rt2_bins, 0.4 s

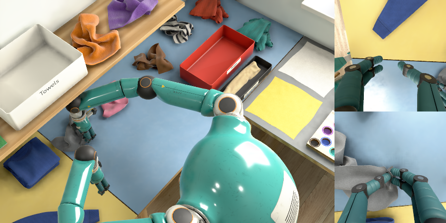R 662 -84 16, -4 2 -100, -95 31 5, 0, tips 0 -8 142, 12 8 144, -12 8 144. L 473 137 115, 1 0 -100, 95 -30 1, 33, tips 0 25 146, 12 -25 147, -12 -24 147. Base. Camera -100 665 1614, 25 -51 -82, -92 -39 -4

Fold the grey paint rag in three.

0 122 128 136 128 128 128 254 128 128 128 128 126 128 128 127 128 128 128 128 128 128 128 189 128 128 128 128 128 128 128 128 128 128 128 128
